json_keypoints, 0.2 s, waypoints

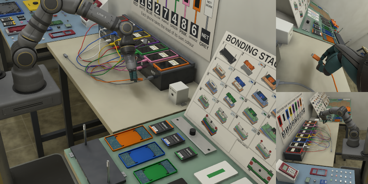R 444 -303 71, 19 -9 -98, -50 -86 -2, 0, tips 15 32 90, 16 45 91, 5 37 58. Base. Camera -144 -1395 802, 41 74 -54, 88 -47 2
{"arm": {"points": [421.5, -292.1, 188.7, 448.8, -294.2, 71.5, 438.7, -311.4, 71.1], "thumb": [14.9, 31.6, 90.3], "index": [15.7, 45.0, 91.3], "middle": [5.5, 36.5, 58.2]}, "base": [0.0, 0.0, 0.000]}

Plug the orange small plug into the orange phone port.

{"arm": {"points": [462.8, -284.0, 205.2, 488.4, -275.2, 87.8, 486.8, -296.0, 87.8], "thumb": [15.6, 35.3, 88.7], "index": [15.9, 41.7, 89.6], "middle": [5.4, 36.5, 58.7]}, "base": [-0.1, 0.0, 0.000]}
